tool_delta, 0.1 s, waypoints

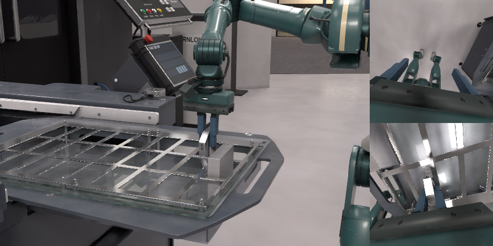R 53 328 1081, -1 100 0, -91 -1 42, 16. L 486 144 854, 0 100 0, -93 0 37, 110. Camera 411, 0 25 97, 100 0 0

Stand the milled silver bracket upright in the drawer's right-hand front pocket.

R500500492500500500485
